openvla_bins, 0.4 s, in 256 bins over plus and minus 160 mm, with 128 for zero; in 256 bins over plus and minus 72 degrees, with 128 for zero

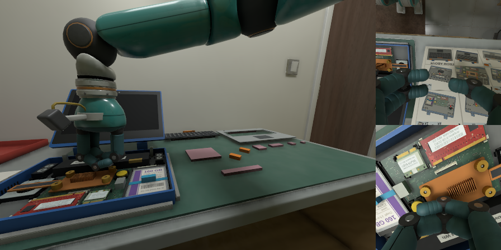R -163 95 254, -1 98 18, -99 -3 14, 0, tips 0 25 98, 12 -14 112, -12 -12 112. L -400 -101 67, -1 98 18, -97 4 -25, 24, tips 0 22 129, 12 -20 131, -12 -20 130. Base. Camera 164, 0 -98 -18

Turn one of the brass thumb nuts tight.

102 130 111 128 74 118 0 128 128 129 128 128 128 128 128 128 128 128 128 128 128 128 49 128 128 128 128 128 128 128 128 128 128 128 128
